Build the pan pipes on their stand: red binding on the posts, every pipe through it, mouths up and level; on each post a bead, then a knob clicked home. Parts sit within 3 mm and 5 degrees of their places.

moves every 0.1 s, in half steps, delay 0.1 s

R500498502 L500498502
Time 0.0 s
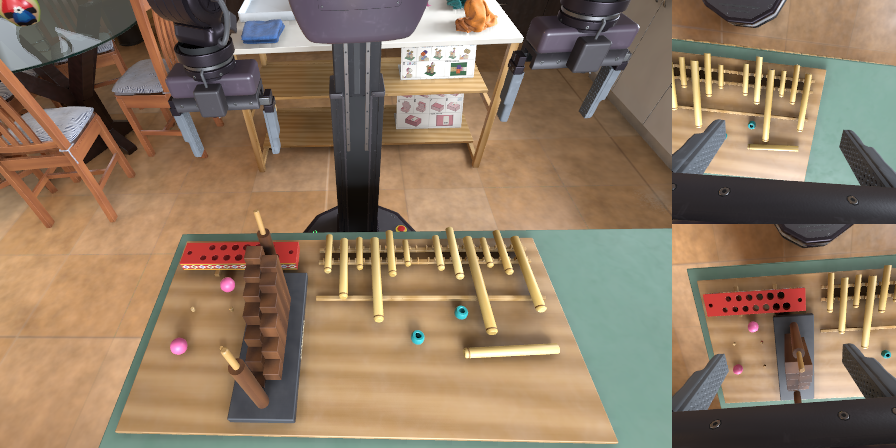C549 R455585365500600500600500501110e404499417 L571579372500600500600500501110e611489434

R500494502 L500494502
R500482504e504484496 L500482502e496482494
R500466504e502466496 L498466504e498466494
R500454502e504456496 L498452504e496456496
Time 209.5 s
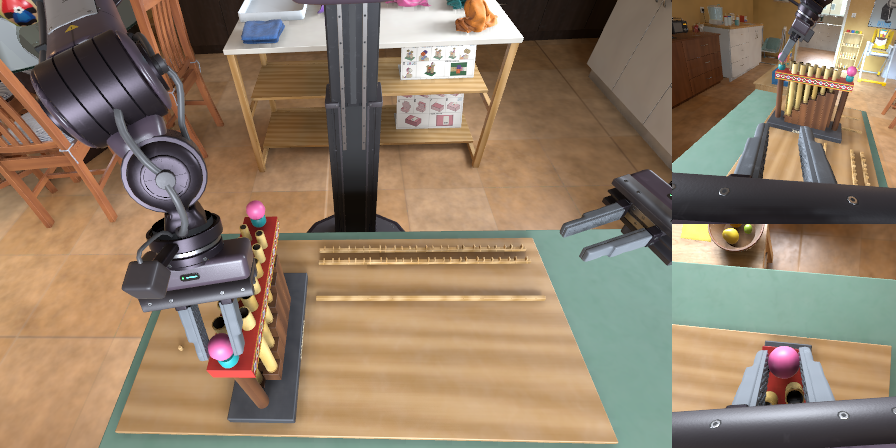C549 R459603293506590458401499484028e415528385 L567592323404518477476500597028e617539412

hold
R498498502
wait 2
R498504504
R498510504
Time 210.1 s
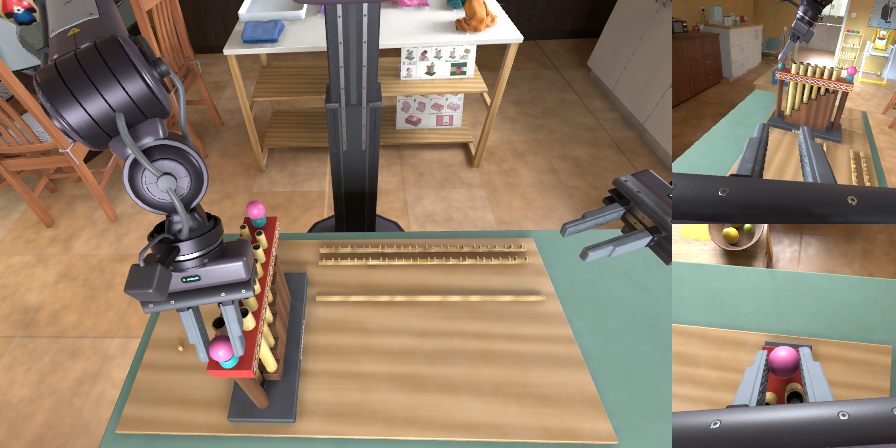C549 R459603293506591458401499484028e415528385 L567592323404518477476500597028e617539412

R498514502
R498514502
R496518504
R496522504
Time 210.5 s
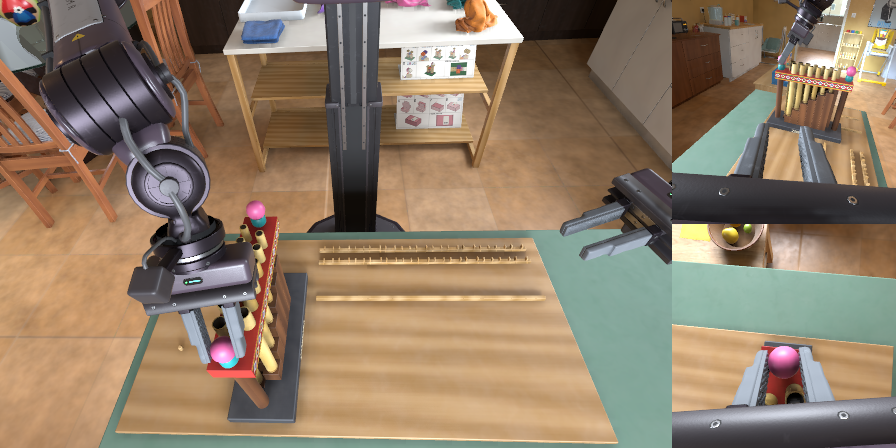C549 R459604293506590457401499485028e415529385 L567592323404518477476500597028e617539412

hold
hold
R498522504
hold
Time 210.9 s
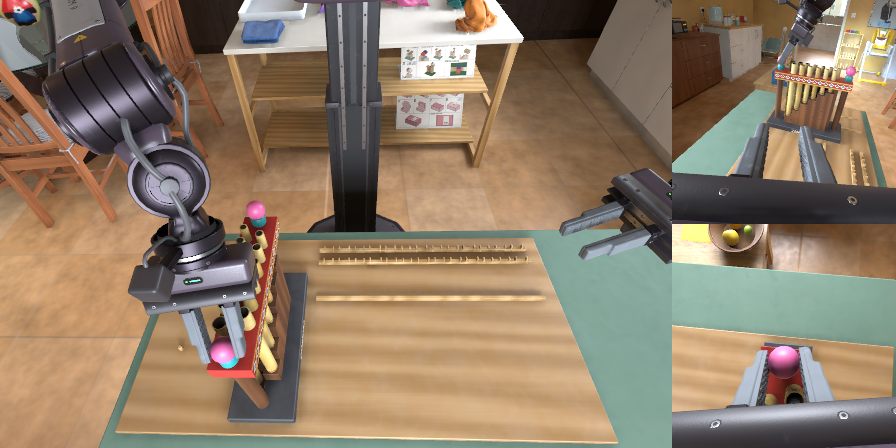C549 R459604293506590457401499485028e415529385 L567592323404518477476500597028e617539412

R498520504
R498512504
R496504504
R498498504
R498492504
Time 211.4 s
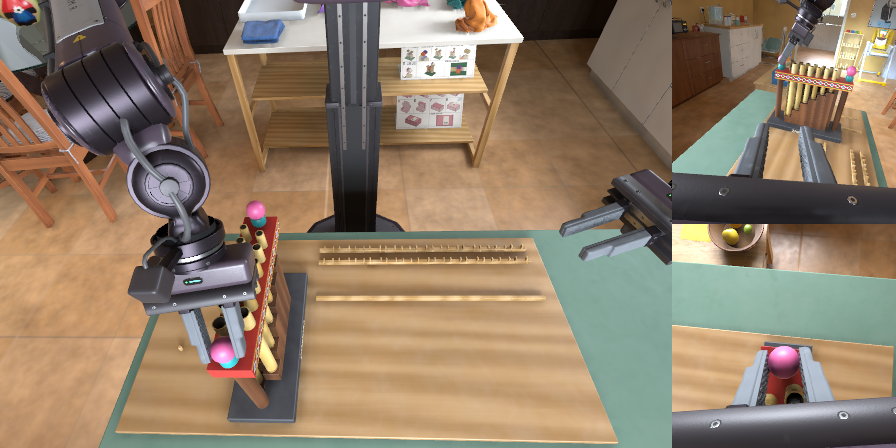C549 R459604293506590457401499484028e415529385 L567592323404518477476500597028e617539412

hold
R498490502
hold
hold
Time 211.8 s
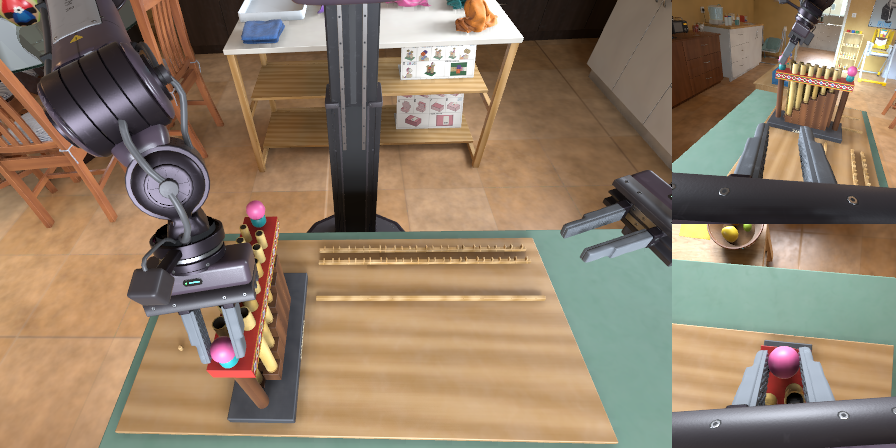C549 R459604293506591458401499484028e415529385 L567592323404518477476500597028e617539413

R498490502498500500510
hold
hold
hold
R496500508
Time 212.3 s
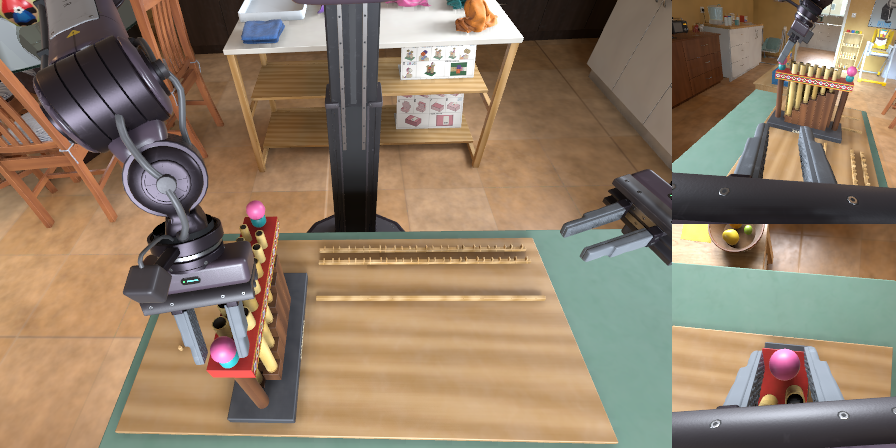C549 R459603293506590457401499484038e415528385 L567592323404518477476500597028e617539413

R496492508
R497478510
R497458512
R493442518500496496522
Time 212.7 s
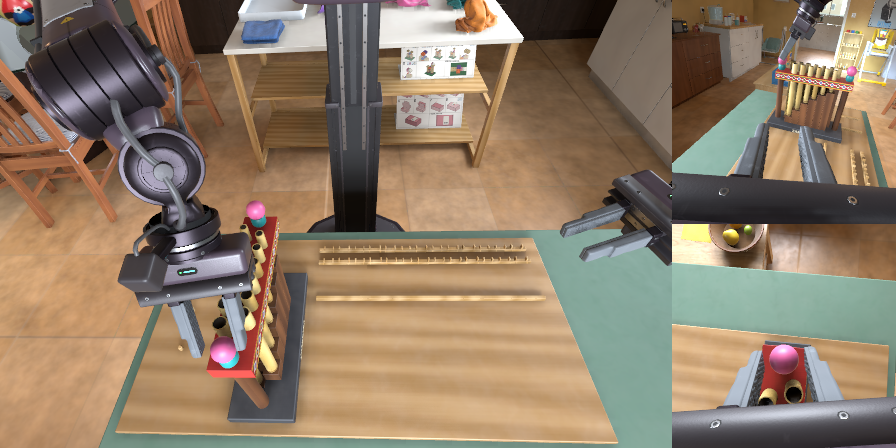C549 R459598294505590457401499484038e413527386 L567592323404518477476500597028e617539412

R476436533495480486500
R455444551489462475500
R430468564480446465500
R410488573474436459500
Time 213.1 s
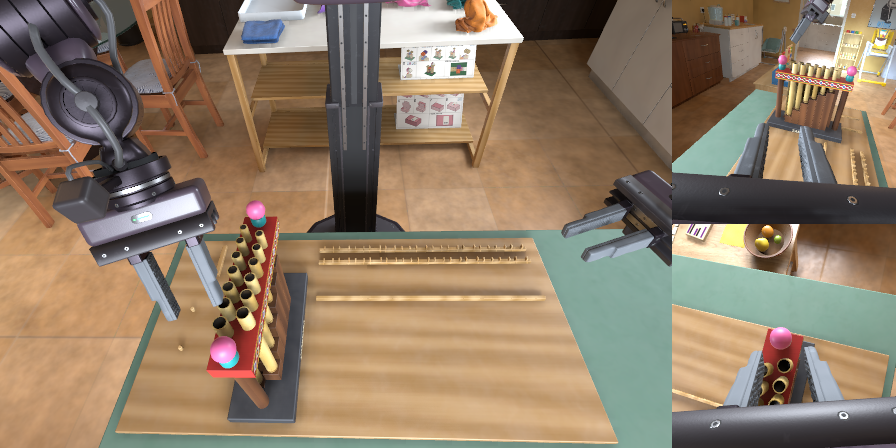C549 R453587302526586455407510465043e399525394 L568592323404518477476500597028e617539412

R398502582466436458500
R397510584459438456500
R399516584455442456500
R398522580451450457500
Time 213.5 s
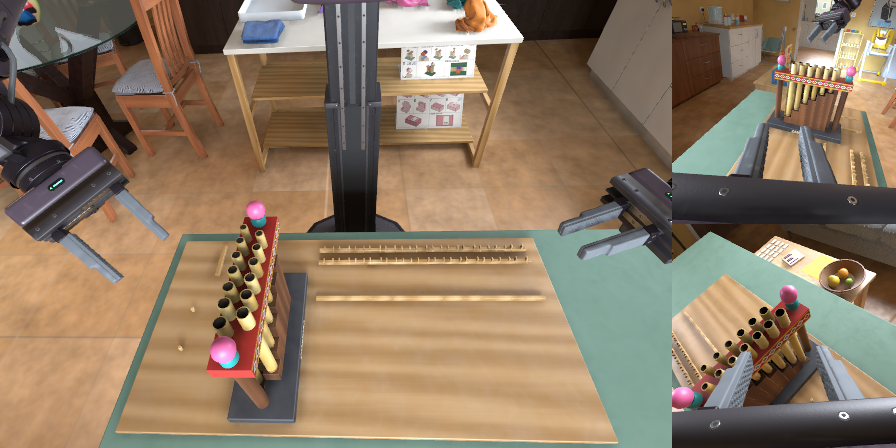C549 R428588321574554460443518419060e377528425 L567592323404518477476500597028e617539412

R404522576454458459500
R414518569458466462500
R435512556468476472500
R460506538483488487500
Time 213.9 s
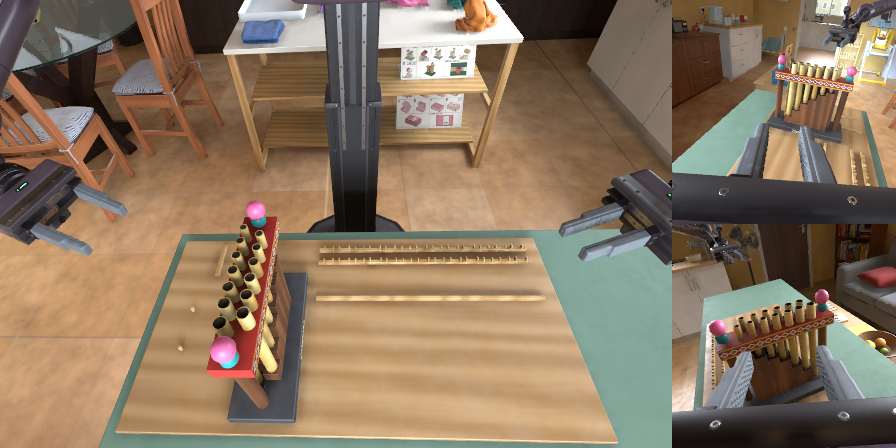C549 R411592334592523469467504406060e377531425 L567592323404518477476500597028e617539412

R481502521494496494500
hold
hold
hold
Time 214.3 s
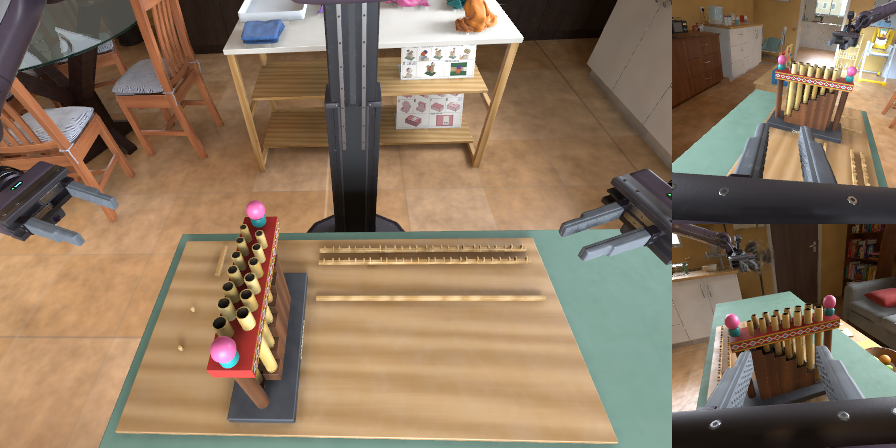C549 R407592338594517471471500404060e378533424 L567592323404518477476500597028e617539412

hold
R500500504
hold
hold
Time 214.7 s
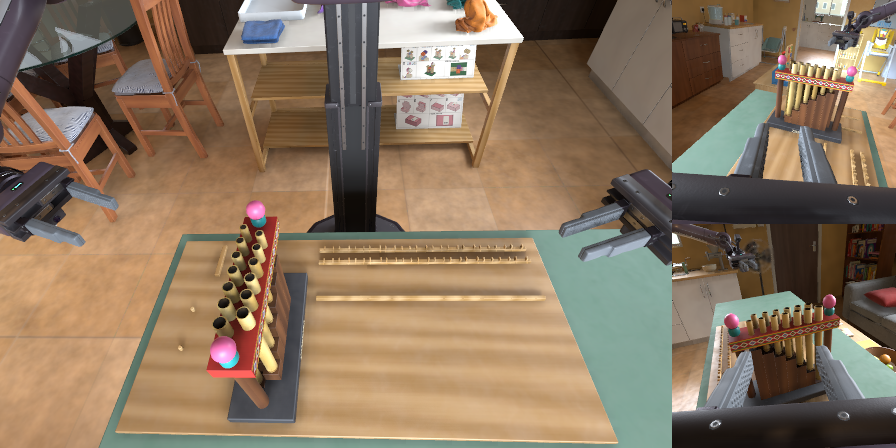C549 R407593338594518471471501404060e378533424 L567592323404518477476500597028e617539412

hold
hold
hold
hold
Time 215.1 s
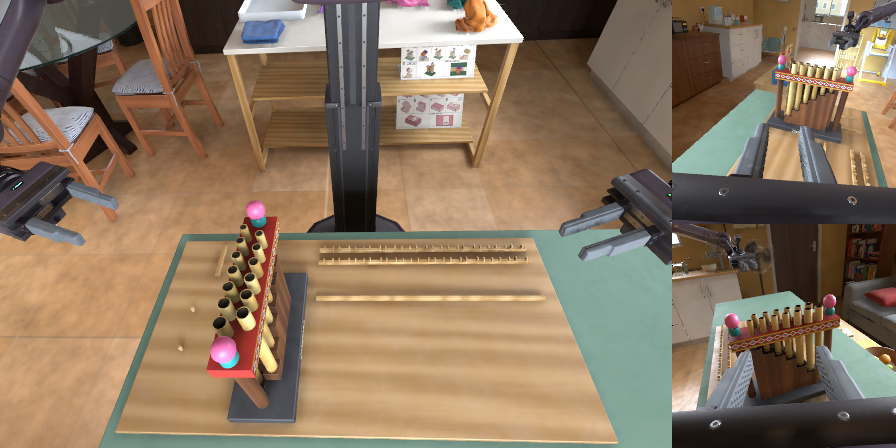C549 R407593338594518471471500404060e378533424 L567592323404518477476500597028e617539412

hold
hold
hold
hold
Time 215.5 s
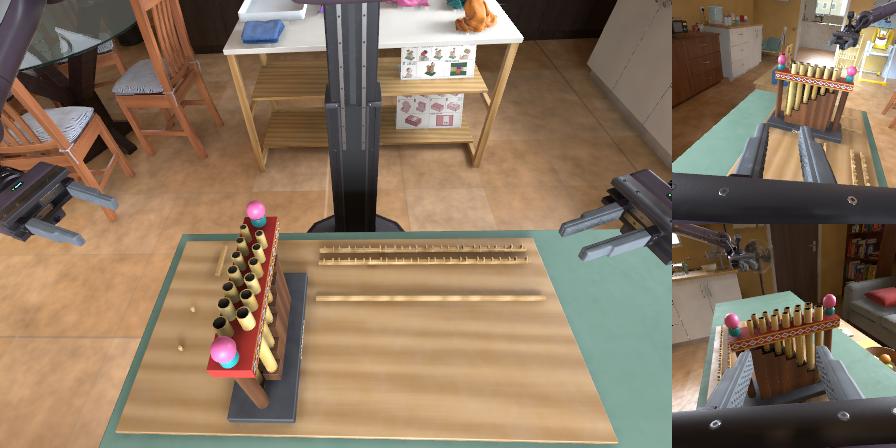C549 R407593338594518471471500404060e378533424 L567592323404518477476500597028e617539412

done
